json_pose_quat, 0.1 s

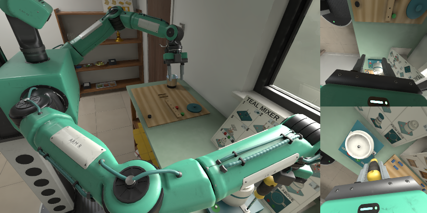R 667 -602 199, 3 3 -100, 79 -62 0, 32. L 620 -68 311, -5 -36 -93, 99 -15 1, 50. Base. Camera 275 -729 647, 30 76 -57, 94 -35 3
{"right": {"position": [0.667, -0.602, 0.199], "rotation": [0.006, -0.898, -0.439, -0.018], "gripper": 0.032}, "left": {"position": [0.620, -0.068, 0.311], "rotation": [0.124, 0.744, 0.641, -0.139], "gripper": 0.050}, "base": [0.000, 0.000, 0.000]}

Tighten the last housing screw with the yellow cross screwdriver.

{"right": {"position": [0.666, -0.602, 0.199], "rotation": [0.011, -0.782, -0.622, -0.016], "gripper": 0.000}}
